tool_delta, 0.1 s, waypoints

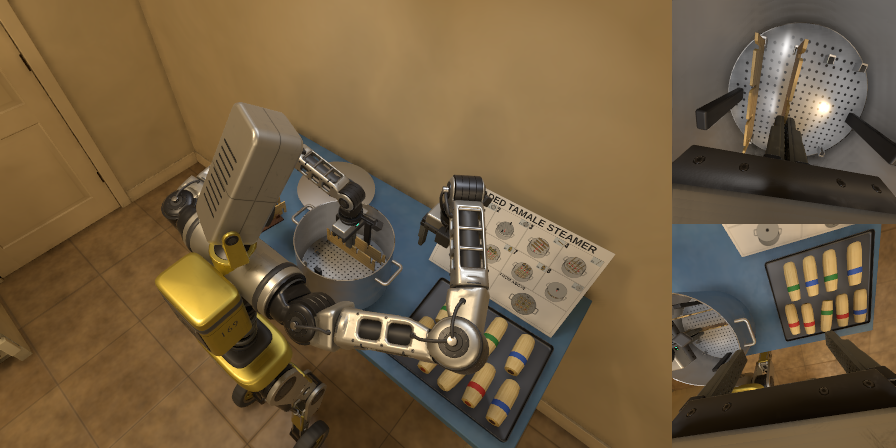R 241 756 533, 0 100 1, 75 0 -67, 110. L 28 974 728, 0 100 0, -67 0 -75, 3. Base. Camera 1109, -1 77 64, 100 2 0

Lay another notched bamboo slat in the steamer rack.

R500500500500501500500 L500500512500500500497 B500500500
